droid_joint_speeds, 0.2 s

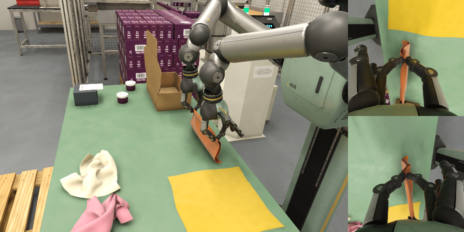R joints 127 33 -124 107 -73 33 -21, 480 -198 108, -16 0 -99, -99 2 16, 0, tips 0 -9 145, 23 78 145, 0 8 146, -23 77 145. L joints 122 9 -117 96 -67 39 -6, 479 24 108, -17 1 -99, 99 -1 -17, 0, tips 0 6 145, 23 -87 141, 0 -11 146, -23 -78 145. Torso joints 655. Base. Camera 836 689 587, -26 -84 -48, -96 27 4

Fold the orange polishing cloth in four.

[-0.21, -0.20, -0.11, -0.42, 0.02, 0.08, -0.24, 1.00, 0.000, 0.000, 0.000, 0.000, 0.000, 0.000, 0.000, 0.000, 0.000, 0.000, 0.000, 0.000, -0.17, -0.18, -0.20, -0.43, 0.01, 0.14, -0.29, 1.00, 0.000, 0.000, 0.000, 0.000, 0.000, 0.000, 0.000, 0.000, 0.000, 0.000, 0.000, 0.000, 0.000, 0.000, 0.000, 0.00]
